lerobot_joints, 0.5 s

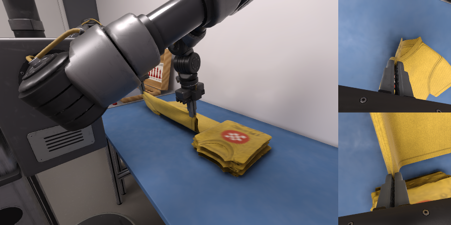R joints 123 18 -121 119 -60 8 -80, 492 -151 110, 18 -1 -98, 98 -5 18, 3. L joints 121 39 -122 116 -66 7 71, 516 284 109, 18 -1 -98, 98 -6 18, 4. Torso joints 625. Base. Camera 32 -565 382, 58 71 -40, 77 -64 -2
{"right_j1.pos": 122.7, "right_j2.pos": 18.4, "right_j3.pos": -121.2, "right_j4.pos": 118.9, "right_j5.pos": -59.9, "right_j6.pos": 7.9, "right_j7.pos": -80.2, "right_grip.pos": 3, "left_j1.pos": 121.2, "left_j2.pos": 39.1, "left_j3.pos": -121.8, "left_j4.pos": 116.4, "left_j5.pos": -66.1, "left_j6.pos": 6.9, "left_j7.pos": 70.7, "left_grip.pos": 3, "t1.pos": 625.3, "forward.pos": 0.0, "left.pos": 0.0, "turn_left.pos": 0.0}

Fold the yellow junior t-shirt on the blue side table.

{"right_j1.pos": 120.4, "right_j2.pos": 17.0, "right_j3.pos": -121.5, "right_j4.pos": 126.8, "right_j5.pos": -60.1, "right_j6.pos": -1.9, "right_j7.pos": -72.2, "right_grip.pos": 0, "left_j1.pos": 119.1, "left_j2.pos": 41.9, "left_j3.pos": -122.3, "left_j4.pos": 124.9, "left_j5.pos": -64.6, "left_j6.pos": -2.4, "left_j7.pos": 75.7, "left_grip.pos": 0, "t1.pos": 625.2, "forward.pos": 0.0, "left.pos": 0.0, "turn_left.pos": 0.0}
